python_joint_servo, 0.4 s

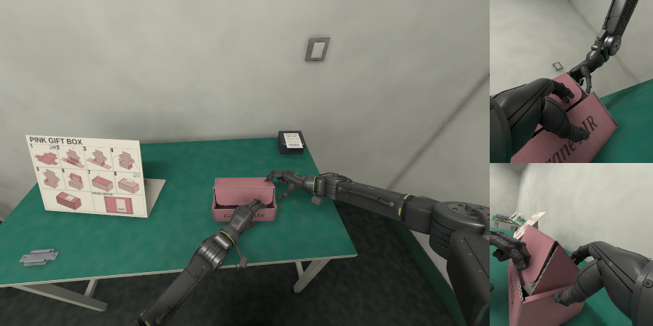R joints 62 43 -97 71 5 32 86, 560 -106 118, 0 67 -74, 66 56 51, 62, tips 13 2 104, 20 78 106, 5 77 105, -8 34 56, -18 33 50. L joints -1 13 -37 95 1 0 15, 474 -41 86, 58 -51 -63, -56 31 -77, 60, tips 13 -2 105, 20 -76 105, 5 -75 105, -8 -34 55, -18 -33 50. Torso joints 810. Base. Camera 134 -1 682, 70 0 -71, 0 -100 0
right.servo_j([1.075, 0.745, -1.686, 1.248, 0.086, 0.567, 1.500])
right.gripper.move(0.062)
right.move_thumb(0.013, 0.002, 0.104)
right.move_index(0.020, 0.078, 0.106)
right.move_middle(0.005, 0.077, 0.105)
right.move_ring(-0.008, 0.034, 0.056)
right.move_little(-0.018, 0.033, 0.050)
left.servo_j([-0.014, 0.221, -0.637, 1.663, 0.020, 0.008, 0.257])
left.gripper.move(0.060)
left.move_thumb(0.013, -0.002, 0.105)
left.move_index(0.020, -0.076, 0.105)
left.move_middle(0.005, -0.075, 0.105)
left.move_ring(-0.008, -0.034, 0.055)
left.move_little(-0.018, -0.033, 0.050)
torso.move(0.810)
base.move(0.000, 0.000, 0.000)

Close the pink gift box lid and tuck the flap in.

right.servo_j([1.032, 0.747, -1.670, 1.249, 0.090, 0.565, 1.463])
right.gripper.move(0.060)
right.move_index(0.019, 0.073, 0.105)
left.servo_j([-0.059, 0.222, -0.631, 1.709, 0.011, -0.011, 0.246])
left.gripper.move(0.061)
left.move_middle(0.005, -0.077, 0.105)
left.move_little(-0.018, -0.033, 0.049)
